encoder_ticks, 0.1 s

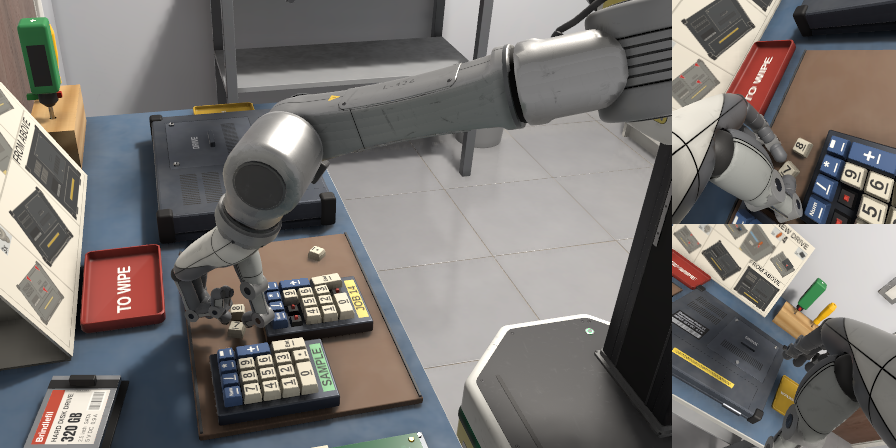R joints 92 71 -59 113 -101 87 -117, 562 -178 257, 0 0 -100, 100 0 0, 104, tips 9 -10 133, 25 112 135, 7 113 135, -11 113 131. L joints 91 54 -102 72 113 -45 -9, 775 303 22, -18 13 -98, -78 59 22, 7, tips 17 -34 122, 18 -68 123, 7 -47 80, -11 -44 71. Torso joints 609. Camera 827 956 569, -21 -82 -54, -97 23 2
3097,2852,1374,3330,901,3041,717,104,9,-10,133,25,112,135,7,113,135,-11,113,131,3083,2666,883,2872,3338,1533,1949,7,17,-34,122,18,-68,123,7,-47,80,-11,-44,71,609

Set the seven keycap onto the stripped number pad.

3097,2852,1374,3330,902,3041,717,104,9,-10,133,25,112,135,7,113,135,-11,113,131,3079,2658,878,2867,3330,1532,1954,8,17,-34,122,18,-68,123,7,-47,80,-11,-44,71,609
